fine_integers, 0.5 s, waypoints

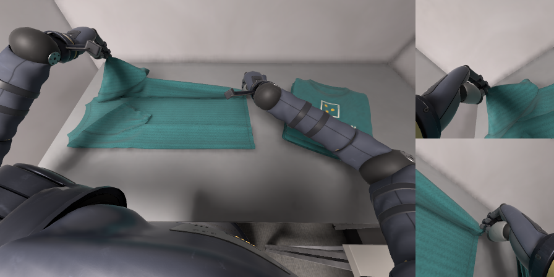R 642 25 60, 40 12 -91, 87 26 42, 0, tips 13 56 118, 20 55 125, 2 57 125, -12 51 122, -27 53 109. L 515 506 193, 45 14 -88, -84 -26 -47, 0, tips 14 -51 120, 22 -55 126, 4 -51 124, -13 -47 122, -27 -49 109. Base. Head 17 57. Camera 117 21 491, 52 16 -84, 29 -96 0
64184,2524,6019,16995,22771,5039,0,1321,5593,11791,1995,5504,12478,195,5733,12544,-1200,5102,12160,-2749,5324,10942,51469,50575,19255,-21837,16202,-4035,0,1396,-5085,11988,2157,-5460,12617,418,-5133,12393,-1253,-4700,12182,-2714,-4948,10933,0,0,0,2987,10011

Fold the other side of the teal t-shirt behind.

65423,2903,6664,16939,22706,5062,0,2029,7562,10450,1924,3526,11502,505,4581,12004,-1201,5095,12161,-2742,5320,10942,55313,51037,20202,-21932,16378,-3979,0,1956,-7555,10399,1916,-3164,11432,422,-4373,11965,-1253,-4786,12181,-2791,-5033,10932,12,1,-2,2965,10010
